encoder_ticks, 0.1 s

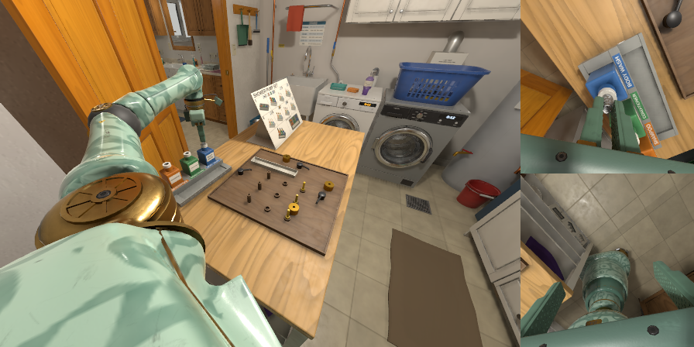R joints 128 32 -99 106 151 -110 108, 432 -115 260, 0 0 -100, 0 -100 0, 110. L joints 96 95 -79 64 128 -122 -9, 304 729 156, -1 1 -100, -33 -94 0, 11. Torso joints 302. Base. Head 55 39. Camera 129 70 489, 45 63 -63, 82 -57 0
3505,2410,925,3257,3768,799,3276,110,3146,3125,1147,2773,3499,663,1949,11,302,0,0,2048,2673,2493

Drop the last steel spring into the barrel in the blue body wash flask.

3505,2410,925,3257,3768,799,3276,110,3134,3128,1132,2775,3492,700,1928,9,302,0,0,2048,2673,2493
